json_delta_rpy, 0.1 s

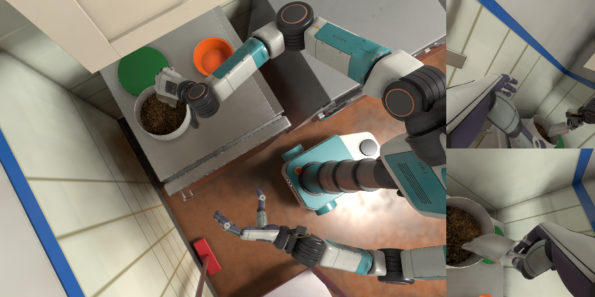R 461 -596 234, -23 -47 -85, 78 -61 14, 8, tips 15 35 122, 23 57 122, 4 58 123, -8 29 64, -17 31 57. L 470 -168 317, 0 -96 -26, -99 3 -13, 93, tips 20 20 118, 24 -117 111, 5 -107 122, -13 -105 120, -28 -102 98. Camera 478 -232 1207, -6 -10 -99, -87 50 0

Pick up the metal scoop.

{"right": {"position": {"x": 1.6, "y": 1.0, "z": -8.4}, "rotation": {"roll": -0.4, "pitch": 1.2, "yaw": 0.0}, "grip": 0.00}}
